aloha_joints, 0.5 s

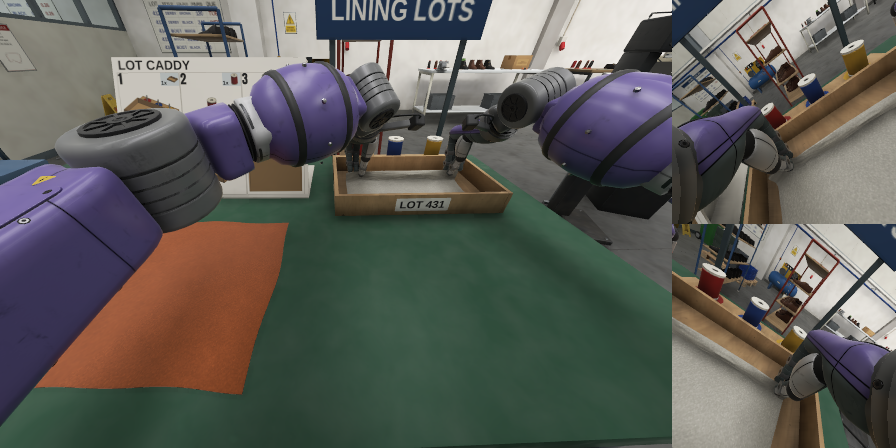R joints 133 37 -82 62 -110 55 -157, 784 -232 46, 20 3 -98, 97 11 20, 0, tips 15 37 125, 21 50 126, 4 52 126, -12 47 121. L joints 136 6 -87 58 51 -72 63, 761 -14 46, 20 2 -98, -97 -10 -20, 0, tips 14 -38 126, 20 -52 126, 3 -49 126, -13 -47 122. Torso joints 198. Base. Camera 235 7 270, 80 6 -60, 8 -100 0
[2.381, 0.100, -1.518, 1.008, 0.898, -1.253, 1.099, 0.00, 0.014, -0.038, 0.126, 0.020, -0.052, 0.126, 0.003, -0.049, 0.126, -0.013, -0.047, 0.122, 2.327, 0.646, -1.426, 1.089, -1.915, 0.955, -2.735, 0.00, 0.015, 0.037, 0.125, 0.021, 0.050, 0.126, 0.004, 0.052, 0.126, -0.012, 0.047, 0.121, 0.198, 0.000, 0.000, 0.000]

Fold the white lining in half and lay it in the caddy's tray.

[2.343, 0.067, -1.532, 0.909, 0.840, -1.159, 1.085, 0.00, 0.017, -0.062, 0.117, 0.019, -0.038, 0.121, 0.004, -0.042, 0.123, -0.013, -0.046, 0.122, 2.285, 0.590, -1.422, 0.979, -1.930, 0.855, -2.777, 0.00, 0.017, 0.059, 0.117, 0.020, 0.038, 0.121, 0.004, 0.045, 0.122, -0.012, 0.047, 0.122, 0.198, 0.000, 0.000, 0.000]
